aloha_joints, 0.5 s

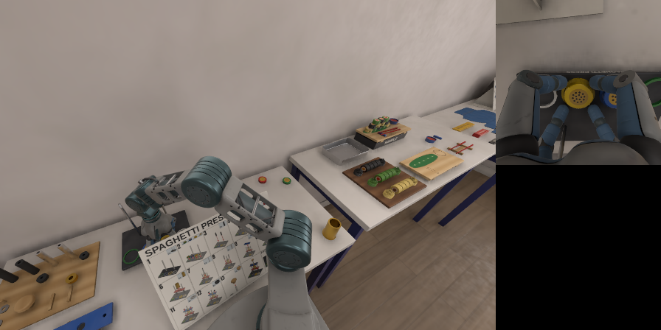R joints 29 -78 47 80 0 53 2, 511 274 37, 0 0 -100, 68 73 0, 55, tips 0 -37 157, 37 0 157, 0 37 157, -37 0 158. Torso joints 579. Base. Camera 18 128 761, 70 -32 -64, -41 -91 0
[0.501, -1.359, 0.826, 1.390, -0.001, 0.928, 0.037, 0.34, 0.000, -0.037, 0.157, 0.037, 0.000, 0.157, 0.000, 0.037, 0.157, -0.037, 0.000, 0.158, 0.579, 0.000, 0.000, 0.000]

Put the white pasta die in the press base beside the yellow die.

[0.616, -1.430, 0.613, 1.543, 0.002, 0.984, 0.301, 0.38, 0.000, -0.040, 0.157, 0.040, 0.000, 0.157, 0.000, 0.040, 0.157, -0.040, 0.000, 0.157, 0.579, 0.000, 0.000, 0.000]
